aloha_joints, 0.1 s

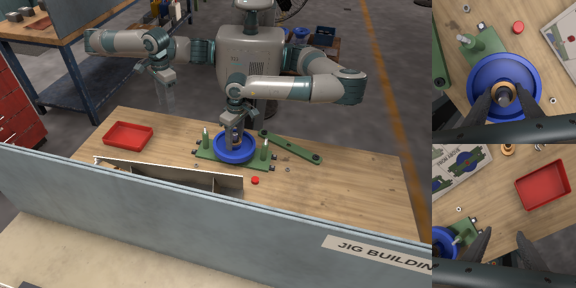R joints 118 58 -87 125 -63 102 -68, 436 -286 183, 0 0 -100, -66 -75 0, 60. L joints 106 16 -94 111 105 -85 -26, 489 -11 72, 0 0 -100, 87 -50 0, 56. Torso joints 572. Base. Camera 1251 54 813, -70 -13 -70, -17 99 -1
[1.855, 0.281, -1.640, 1.933, 1.830, -1.488, -0.460, 0.43, 2.054, 1.005, -1.526, 2.182, -1.092, 1.780, -1.187, 0.47, 0.572, 0.000, 0.000, 0.000]

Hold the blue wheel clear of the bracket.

[1.897, 0.282, -1.602, 1.909, 1.884, -1.528, -0.478, 0.35, 2.055, 1.006, -1.525, 2.184, -1.091, 1.780, -1.185, 0.47, 0.572, 0.000, 0.000, 0.000]
